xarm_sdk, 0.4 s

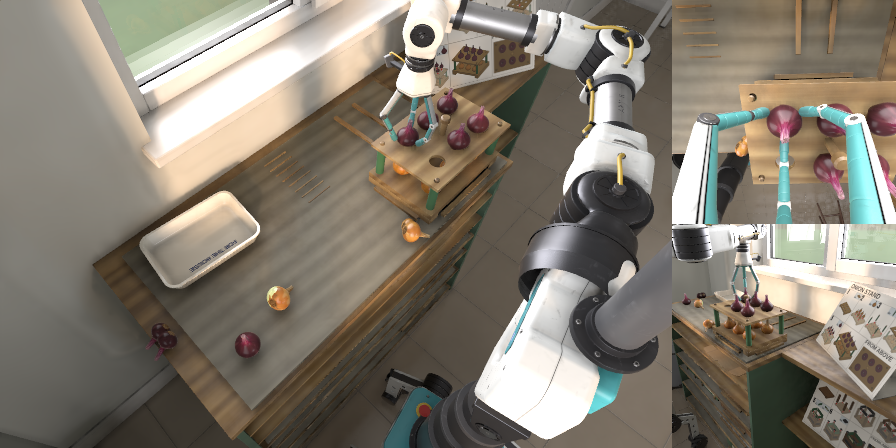R 441 -447 174, 0 0 -100, -68 -73 0, 53, tips 0 -32 199, 28 16 200, -29 17 200. Base. Camera 136 308 969, 32 -46 -83, -83 -56 -1
arm.set_servo_cartesian([441.3, -447.1, 174.1, 179.9, -0.1, -42.7])
arm.set_gripper_position(256)
arm.move_thumb(0.0, -31.7, 199.1)
arm.move_index(28.4, 16.3, 199.6)
arm.move_middle(-29.0, 17.1, 200.0)
base.move(0.0, 0.0, 0.0)

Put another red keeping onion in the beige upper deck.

arm.set_servo_cartesian([441.6, -446.5, 183.3, 179.9, -0.1, -42.7])
arm.set_gripper_position(338)
arm.move_thumb(0.0, -42.7, 199.1)
arm.move_index(37.5, 21.8, 199.2)
arm.move_middle(-37.5, 22.1, 199.6)
base.move(0.0, -0.2, 0.0)
